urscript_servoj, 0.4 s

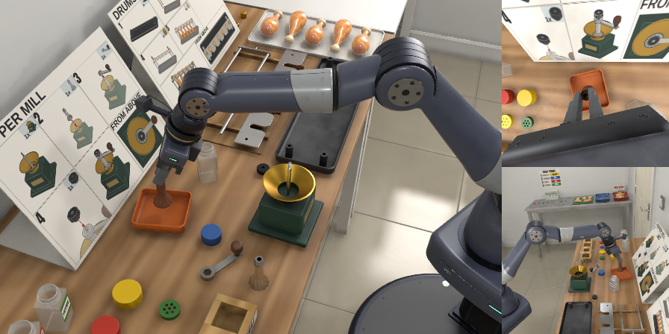R joints 43 53 41 0 62 0, 567 -476 120, 29 -28 -92, -69 -72 0, 14. Torso joints 440. Camera 975 278 976, -46 -54 -70, -76 64 0
servoj([0.7542, 0.9204, 0.7225, -0.0006, 1.0834, 0.0079])
rq_move(223)
set_torso([0.440])

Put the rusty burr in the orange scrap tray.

servoj([0.7541, 0.9317, 0.7553, -0.0007, 1.0390, 0.0081])
rq_move(255)
